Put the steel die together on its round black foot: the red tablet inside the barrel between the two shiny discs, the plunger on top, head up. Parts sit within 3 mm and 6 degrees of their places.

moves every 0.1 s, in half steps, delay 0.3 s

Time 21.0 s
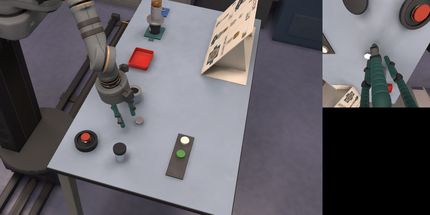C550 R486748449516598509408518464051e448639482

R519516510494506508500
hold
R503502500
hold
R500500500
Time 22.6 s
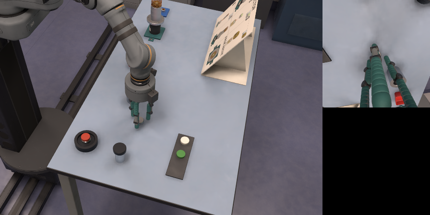C550 R498758455500600500403500474051e463651489

hold
R492484496500504500500
R481470490500510500494
R459462479500516500500
R442464470500520500500
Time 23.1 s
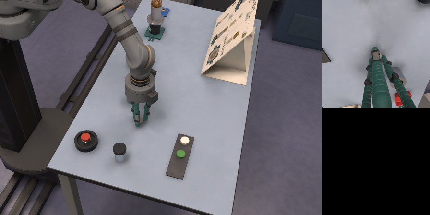C550 R498759455500600499403500474031e463651489

R430468462503522500500
R422472458501524502500
R416478455501526502500
R418482457501526502500
R416486455501526502500
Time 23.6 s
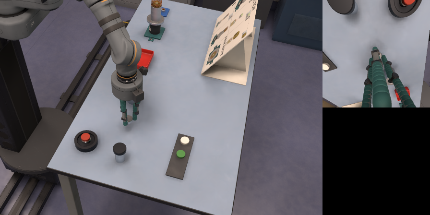C550 R486750449501600500401501490031e455642486

R418492457498524501500
R424498461498522501500
R436502467500520500500
R455508477501514502500
R476512486501508502500
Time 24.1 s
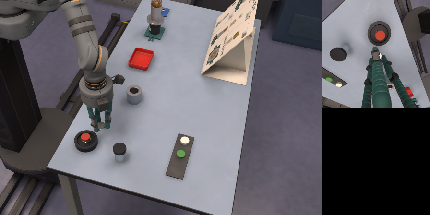C550 R463746437501600500401501514031e441636479

R489508493498504501500
hold
hold
hold
hold
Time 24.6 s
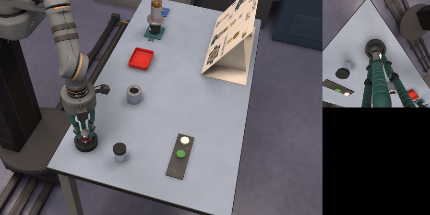C550 R452748431500600500403500526031e435637474

R500504500
R500508500
R500506500
R500504500
R500504500
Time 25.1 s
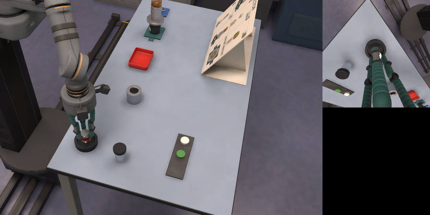C550 R452748431500600500403500526031e435637475

R500504500
hold
R500502500
R500504500
R500504500
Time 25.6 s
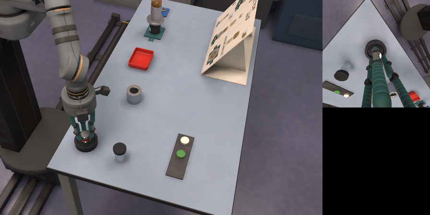C550 R452749431500600500403500526031e436638474

R500500500
hold
hold
hold
hold
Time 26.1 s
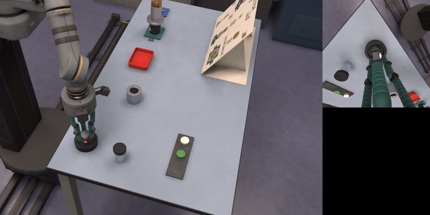C550 R452750431500600500403500526031e436638474

hold
R500500500500500500510
hold
hold
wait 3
R503484503500502500500
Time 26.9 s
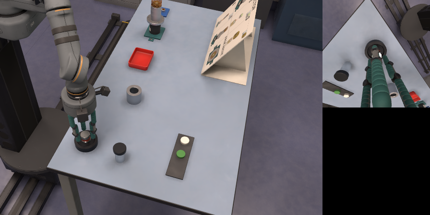C550 R452750431500600500403500526041e436638474

R509468511500506500500
R530466533500512500500
R549474553500516500540
R560482567501520502540
R565486573503524500540
R567490575502524499540
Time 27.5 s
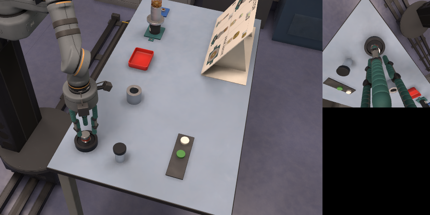C550 R455744434500600499405501530041e437635478

R565492573500522500535
R567492575500522500500
R567494575502524499500
R567498575502524499500
R567502572500522500500
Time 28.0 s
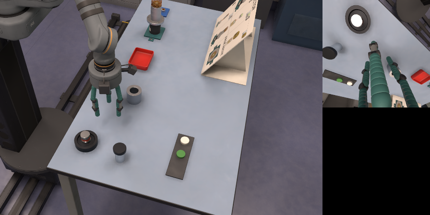C550 R472741454500600500413500550072e446631493

R562506566500520500500
R551510556502518499500
R533514537502512499500
R519514523500508500500
R508510509
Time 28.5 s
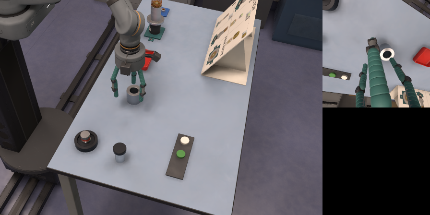C550 R490741474500600499426500567090e456632507

hold
hold
hold
hold
R502506499
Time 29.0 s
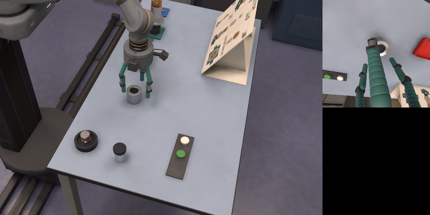C550 R496743479499600500431500573090e459635510

R502512499
R502520499
R500524500
R500524500
R500522500
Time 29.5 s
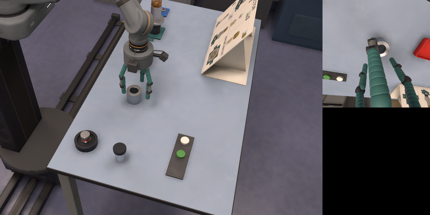C550 R496745479500600500431500572090e460635510

R500518500
R500512500502500499466
hold
R500504500
hold
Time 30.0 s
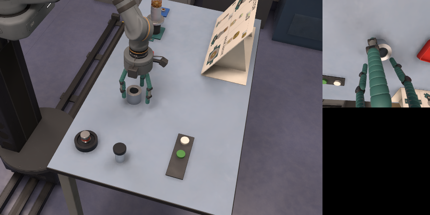C550 R496751479500600500431500572090e461639509

hold
hold
hold
hold
hold
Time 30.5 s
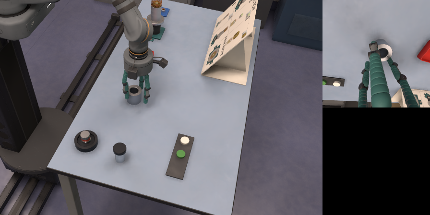C550 R496752479500600500431500572068e461639508

hold
hold
R494484492
R483468480
R470458460
R457458445
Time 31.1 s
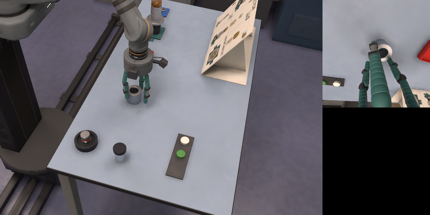C550 R496752479500600501431500572067e461639508

R447462432500502500500
R441466425
R439468423
R441472422
R439476423
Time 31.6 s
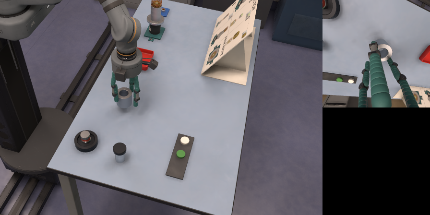C550 R485742465501600500431501573067e454634502

R439480423
R438482422
R439486423
R444492429
R453498440
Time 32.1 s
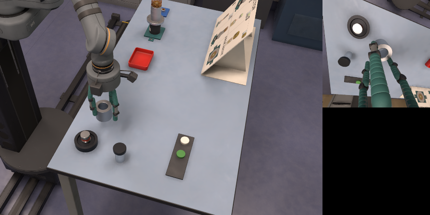C550 R469736444501600500431500573067e444631489

R467504460
R481506477
R492504491498500501500
hold
hold
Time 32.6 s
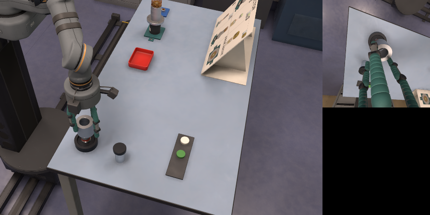C550 R456737428501600501431500573067e436634476

hold
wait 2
R500494503
hold
R500498503
R500502500
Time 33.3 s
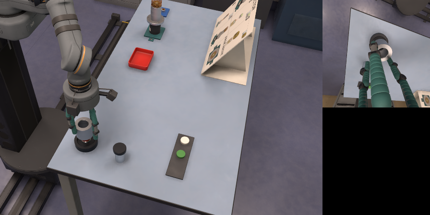C550 R456738427500600500431501573067e436635475

R500506500
R500506500
R498506501
R498504501
R500504500
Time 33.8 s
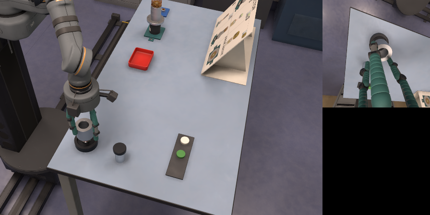C550 R456739427500600500431501573067e436636475

R501506502
R500506503
R498506501
R498504501
R498506501
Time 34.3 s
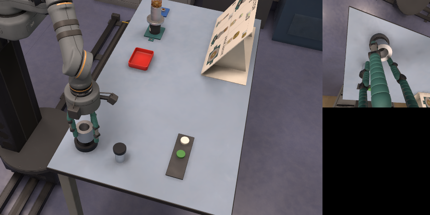C550 R456742427500600500431501573067e436637474

R498506501
R498504501
R498504501
R500506500
R500506500
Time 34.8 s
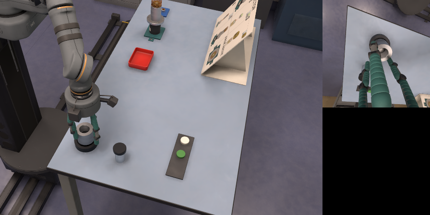C550 R456745427500600500431501573067e437639473

R498506501
R498504501
hold
R498498501
R500500500
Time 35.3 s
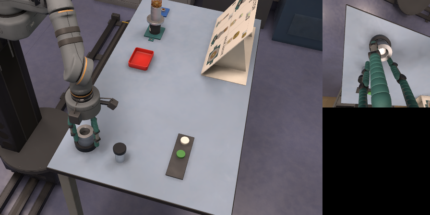C550 R456748427500600500431501573067e437640472

R500502500
hold
R498504501
R498506501
hold
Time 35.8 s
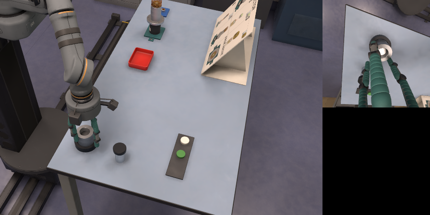C550 R456748427500600500431500573067e437641472

hold
R498502501
R498500501500500500516
hold
R500498500
R501498502
hold
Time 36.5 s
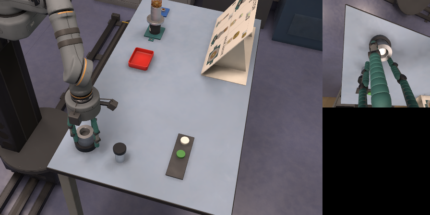C550 R456748427501600500431500573072e437641472

hold
hold
R507484496
R520468489497500500500
R541462477496502498500
R560466469496504495490
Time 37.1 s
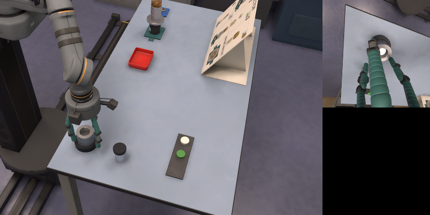C550 R456748427501600500431500573083e437641472

R575470459495504494500
R582474455495504494500
R578482459495504494500
R567490465493504495500
R546502475493502495500
